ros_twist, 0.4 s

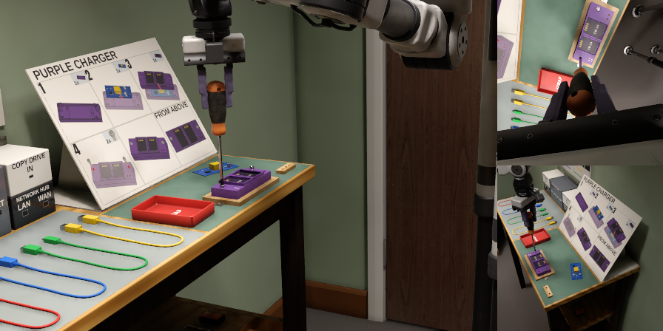R 631 42 194, 0 0 -100, -97 -25 0, 33. Camera 292 1515 518, 18 -94 -29, -98 -18 -5

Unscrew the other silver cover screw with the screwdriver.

twist: {linear: {x: 0.006, y: 0.008, z: 0.005}, angular: {x: 0.00, y: 0.02, z: 2.16}}
gripper: {position: 0.024}
